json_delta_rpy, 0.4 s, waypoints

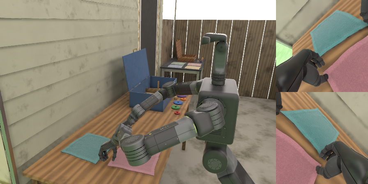R 544 -75 824, -4 -1 -100, 99 16 -4, 27, tips 15 26 124, 21 68 125, 4 68 125, -13 69 122, -28 71 109. L 530 149 823, -3 0 -100, -100 6 3, 28, tips 15 -26 125, 21 -68 125, 4 -69 125, -13 -69 121, -28 -71 110. Base. Camera 15 1083 1572, 33 -89 -31, -94 -35 1

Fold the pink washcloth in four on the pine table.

{"right": {"position": {"x": 0.2, "y": 0.0, "z": -28.0}, "rotation": {"roll": 0.0, "pitch": -0.2, "yaw": -0.2}, "grip": 0.27, "thumb": {"thumb_x": 0.2, "thumb_y": 0.7, "thumb_z": 0.0}, "index": {"index_x": 0.0, "index_y": -0.4, "index_z": 0.0}, "middle": {"middle_x": 0.0, "middle_y": -0.7, "middle_z": 0.0}, "ring": {"ring_x": 0.0, "ring_y": -0.1, "ring_z": 0.0}, "little": {"little_x": 0.1, "little_y": -0.2, "little_z": 0.0}}, "left": {"position": {"x": 0.7, "y": -0.3, "z": -28.0}, "rotation": {"roll": 0.0, "pitch": -0.1, "yaw": 0.2}, "thumb": {"thumb_x": -0.1, "thumb_y": 0.0, "thumb_z": 0.0}, "index": {"index_x": 0.0, "index_y": 0.1, "index_z": 0.0}, "middle": {"middle_x": 0.0, "middle_y": -0.1, "middle_z": 0.0}, "ring": {"ring_x": 0.0, "ring_y": 0.1, "ring_z": 0.0}, "little": {"little_x": 0.0, "little_y": 0.2, "little_z": 0.0}}, "base": {"forward": 0.0, "left": 0.3, "turn_left": 0.0}}
